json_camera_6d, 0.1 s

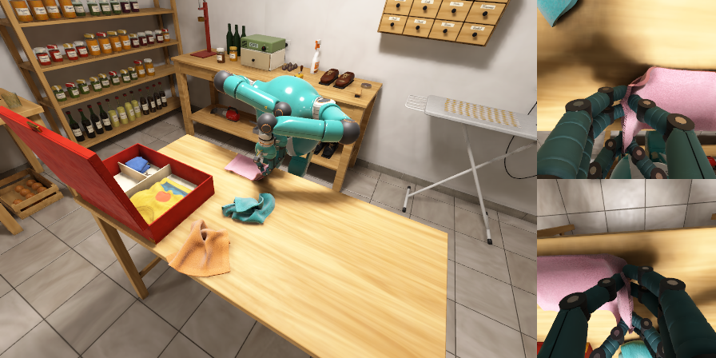R 23 -79 1131, -14 80 59, 85 40 -34, 0, tips 0 -9 145, 12 4 147, -12 3 146. L -17 -36 1074, -5 70 71, -86 -39 33, 0, tips 0 9 145, 12 -5 147, -12 -4 145. Base. Camera 714, 5 -78 -63
{"right": {"position": [0.023, -0.079, 1.131], "rotation": [0.507, -0.452, 0.734, 0.851, 0.396, -0.344], "gripper": 0.000, "thumb": [0.000, -0.009, 0.145], "index": [0.012, 0.004, 0.147], "middle": [-0.012, 0.003, 0.146]}, "left": {"position": [-0.017, -0.036, 1.074], "rotation": [-0.505, 0.596, -0.625, -0.862, -0.390, 0.326], "gripper": 0.000, "thumb": [0.000, 0.009, 0.145], "index": [0.012, -0.005, 0.147], "middle": [-0.012, -0.004, 0.145]}, "base": [0.000, 0.000, 0.000]}

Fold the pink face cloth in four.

{"right": {"position": [0.020, -0.083, 1.130], "rotation": [0.508, -0.453, 0.732, 0.852, 0.387, -0.352], "gripper": 0.000, "thumb": [0.000, 0.018, 0.129], "index": [0.012, -0.018, 0.135], "middle": [-0.012, -0.017, 0.135]}, "left": {"position": [-0.019, -0.039, 1.074], "rotation": [-0.505, 0.592, -0.628, -0.862, -0.384, 0.330], "gripper": 0.000, "thumb": [0.000, -0.016, 0.129], "index": [0.012, 0.016, 0.134], "middle": [-0.012, 0.014, 0.135]}, "base": [0.000, 0.000, 0.000]}
